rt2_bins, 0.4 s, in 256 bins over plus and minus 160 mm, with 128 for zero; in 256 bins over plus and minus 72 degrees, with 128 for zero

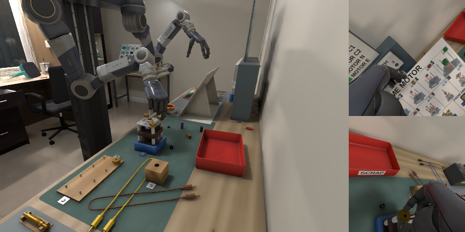R 440 -14 936, 0 0 -100, 90 -44 0, 8, tips 15 31 124, 15 64 125, 7 44 68, -10 40 60, -21 40 55. L 331 448 1133, 0 0 -100, -100 0 0, 96, tips 15 12 123, 21 -106 124, 4 -106 125, -13 -107 122, -28 -104 102. Base. Camera 855 -502 1202, -53 75 -39, 81 59 2

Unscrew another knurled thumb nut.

0 128 128 128 128 128 195 255 128 128 128 128 128 128 128 128 126 128 128 127 127 129 126 128 128 128 128 128 128 0 128 128 128 128 128 128 128 128 128 128 128 128 128 128 128 128 128 128
